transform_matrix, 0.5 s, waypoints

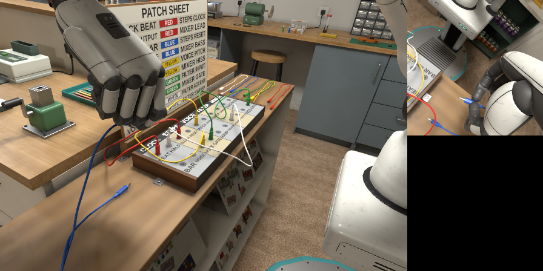R 541 283 187, 14 2 -99, -99 -9 -15, 0, tips 25 53 155, 26 77 157, 9 64 89, -14 61 80, -31 60 72. Base. Camera 234 579 421, 40 -76 -51, -87 -50 6
matrix: 0.092 -0.985 0.145 0.541 -0.996 -0.090 0.021 0.283 -0.007 -0.146 -0.989 0.187; gripper: 0.000; thumb: 0.025 0.053 0.155; index: 0.026 0.077 0.157; middle: 0.009 0.064 0.089; ring: -0.014 0.061 0.080; little: -0.031 0.060 0.072
base: 0.000 0.000 0.000

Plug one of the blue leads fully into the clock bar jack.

matrix: -0.120 -0.985 0.125 0.524 -0.945 0.151 0.289 0.242 -0.304 -0.084 -0.949 0.197; thumb: 0.025 0.062 0.151; index: 0.028 0.069 0.152; middle: 0.009 0.064 0.090; ring: -0.015 0.061 0.080; little: -0.031 0.059 0.072
